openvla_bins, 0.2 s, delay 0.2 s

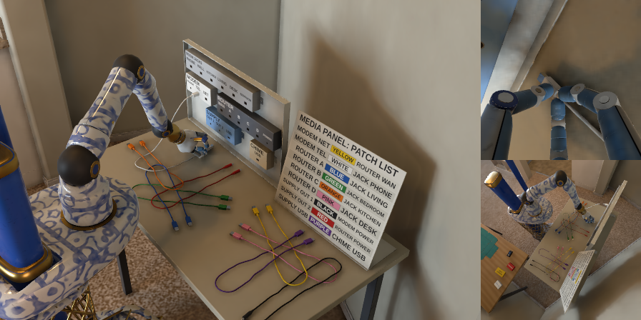R -144 -40 2107, 52 30 80, -54 84 4, 8, tips 0 -19 147, 8 0 143, -9 1 143. Base. Camera 2030, 0 -80 -60

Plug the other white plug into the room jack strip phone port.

128 128 128 128 128 128 8 128 128 130 126 127 126 130 127 126 128 128 128
